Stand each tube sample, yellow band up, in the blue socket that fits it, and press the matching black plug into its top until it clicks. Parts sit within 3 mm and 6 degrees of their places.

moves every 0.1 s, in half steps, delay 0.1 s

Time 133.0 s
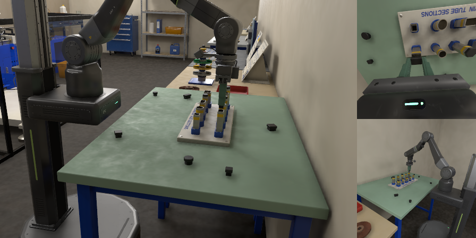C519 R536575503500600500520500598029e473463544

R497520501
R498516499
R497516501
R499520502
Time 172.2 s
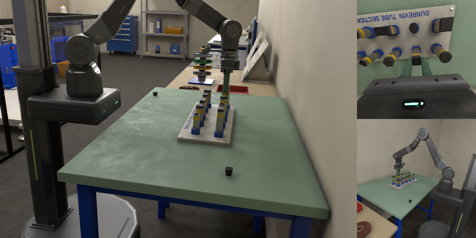C519 R548580562500600500520500598024e477462574

R498500499
hold
hold
hold
R498498499500500500517
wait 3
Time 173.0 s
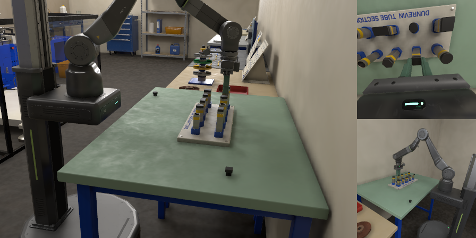C519 R548580562500600500520500598024e478463574

hold
hold
R496496500
R492480503
R487462512
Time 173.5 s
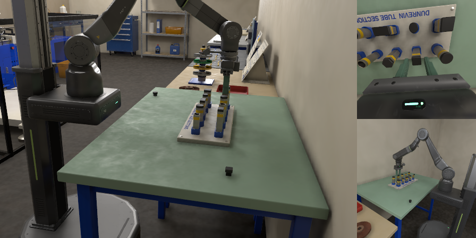C519 R548580562500600500520500598041e477462574

R466462534
R445476556
R431488568
R427494573
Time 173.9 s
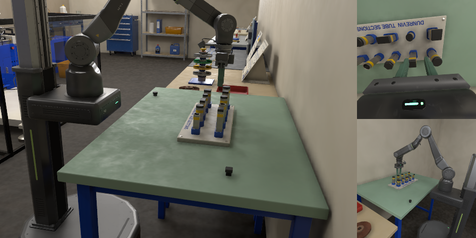C519 R542573569500600500520500598041e470456577

R425496574
R425498574
R425500574
R425502574
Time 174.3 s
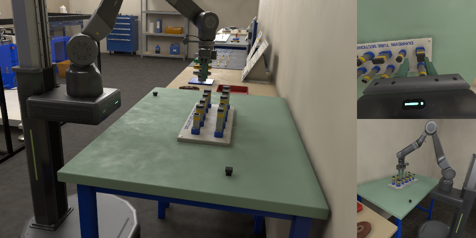C519 R524573587500600500520500598041e456449586

R425504574
R425506574
R425508574
R427512573
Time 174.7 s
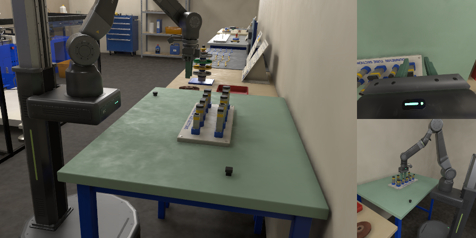C519 R508574603500600500520500598041e447446592

R427516573
R428520571
R428526571
R431532570
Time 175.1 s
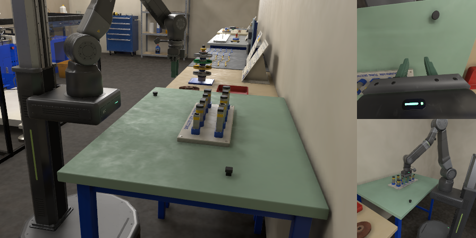C519 R495577617500600500520500598041e442445597

R432542566
R436550561
R445556554
R455560545
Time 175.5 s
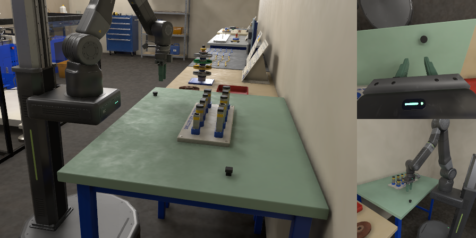C519 R480586631500600500520500598041e439448609

R469552531
R480540518
R491522507
hold
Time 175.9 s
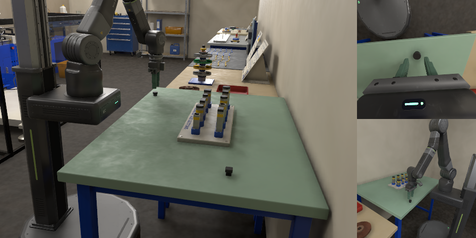C519 R473598639500600500520500598041e441454621

hold
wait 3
R501500498
hold
R501500498
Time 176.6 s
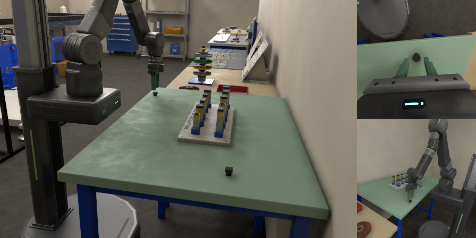C519 R473598639500600500520500598041e441454621

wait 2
R499520497
R499536497
R501528498
hold
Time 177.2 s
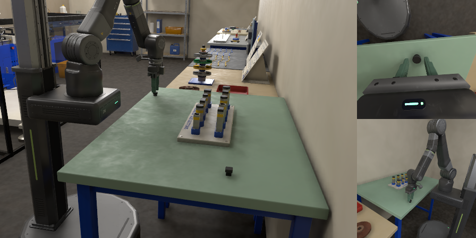C519 R473602639500600500520500598041e443457624

hold
R498498499
hold
hold
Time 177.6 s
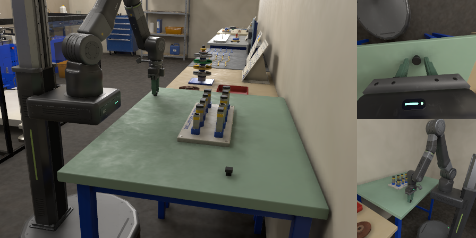C519 R473603639500600500520500598041e444458625

R501500498500500500460
hold
hold
hold
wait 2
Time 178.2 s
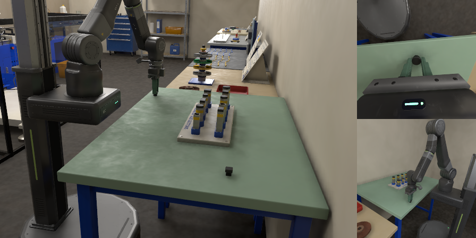C519 R473604639500600500520500598024e444458625

R500488496
R504470489
R514454473
R525446452
